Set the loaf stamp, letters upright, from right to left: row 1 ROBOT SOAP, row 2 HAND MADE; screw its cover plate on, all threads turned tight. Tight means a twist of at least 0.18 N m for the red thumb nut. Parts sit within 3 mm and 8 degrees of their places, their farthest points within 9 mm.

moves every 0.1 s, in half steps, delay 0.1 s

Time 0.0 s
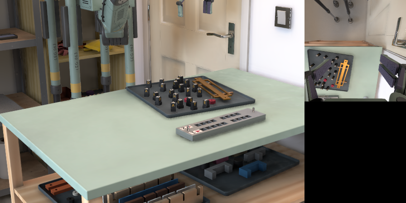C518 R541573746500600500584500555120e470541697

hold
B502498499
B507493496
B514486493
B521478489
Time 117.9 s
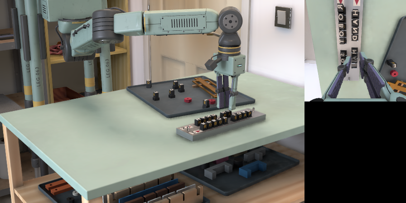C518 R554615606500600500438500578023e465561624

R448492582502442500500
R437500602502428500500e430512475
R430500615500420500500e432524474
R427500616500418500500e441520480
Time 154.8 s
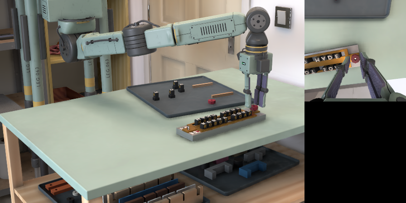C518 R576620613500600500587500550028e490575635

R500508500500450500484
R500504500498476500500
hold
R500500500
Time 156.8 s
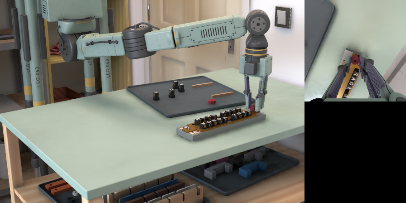C518 R576621613500600500577500436023e490577635

R500500500500614500500
R500500500500614500500
R500500500500614500500
R500500500500612500500
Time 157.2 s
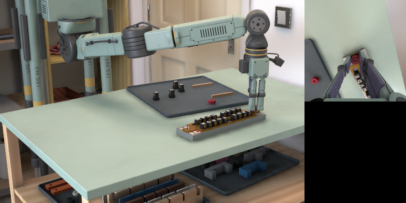C518 R576621613500600500506500400023e490576635

R500500500500612500500
R500500500500610500500
R500500500500614500500
R500500500500614500500
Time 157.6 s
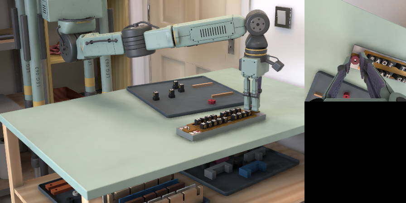C518 R576621613500600500432500427023e490576634

R500500500502612500500
R500500500502612500500
R500500500500614500500
R500500500500612502500
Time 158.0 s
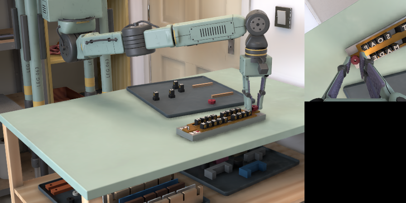C518 R576621613500600500400500499023e490575635

R500500500502612500500
R500500500502612500500
R500500500500612502500
R500500500500614502500
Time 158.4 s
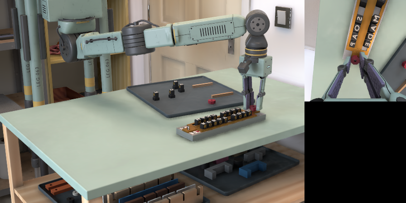C518 R576621613500600500430500572023e490575635

R500500500502608500500
R500500500500580500500
R500500500500550500500
R500500500500524500500
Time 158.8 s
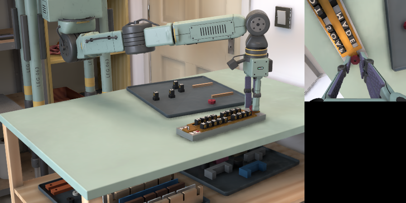C518 R576621613500600500490500599023e490574635

hold
hold
R500500500500500500510
R500500500500500500505
